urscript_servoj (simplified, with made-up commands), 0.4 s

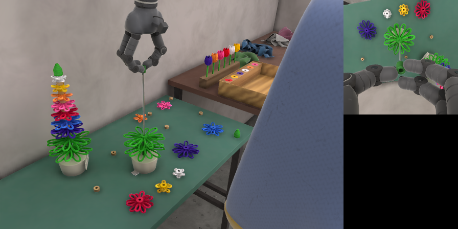R joints 128 15 -104 120 -67 24 107, 579 89 358, 9 4 -100, 0 100 4, 3, tips 0 -16 159, 15 13 161, -15 6 158. Torso joints 591. Camera -119 553 674, 67 -56 -49, -63 -78 3
servoj([2.2346, 0.2541, -1.8200, 2.0979, -1.1660, 0.4152, 1.8686])
rq_move(250)
set_thumb([0.000, -0.016, 0.159])
set_index([0.015, 0.013, 0.161])
set_middle([-0.015, 0.006, 0.158])
set_torso([0.591])

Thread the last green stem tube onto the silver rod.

servoj([2.2058, 0.2521, -1.8449, 2.1491, -1.1386, 0.3001, 1.9184])
rq_move(255)
set_thumb([0.000, -0.012, 0.156])
set_index([0.015, 0.005, 0.157])
